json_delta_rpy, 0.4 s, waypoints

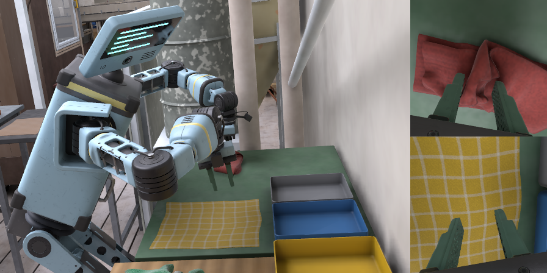R 429 -249 118, 15 7 -99, 99 -1 15, 40. L 503 251 34, -1 1 -100, -6 -100 -1, 35. Base. Camera 321 -1675 720, 5 95 -30, 99 -8 -9

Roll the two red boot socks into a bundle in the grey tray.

{"right": {"position": {"x": -0.2, "y": 0.0, "z": 0.1}}, "left": {"position": {"x": -9.9, "y": -40.6, "z": 38.8}, "rotation": {"roll": 0.5, "pitch": -0.1, "yaw": -0.5}, "grip": 0.41}}
